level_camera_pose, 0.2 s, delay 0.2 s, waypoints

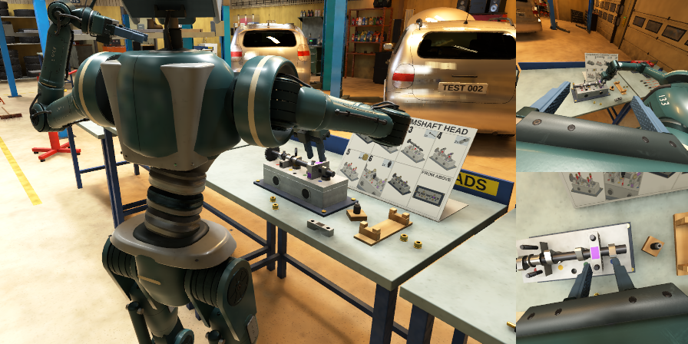R 184 389 1189, 25 94 22, 69 -1 -73, 38. L -330 23 1158, 94 31 16, 17 0 -99, 110. Base. Camera 554, 0 35 94, 100 1 0
R546597547525594522569499427038 L418506540594531516517500401110 B500500500

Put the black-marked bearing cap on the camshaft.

R546596541520595525579499439038 L418505539
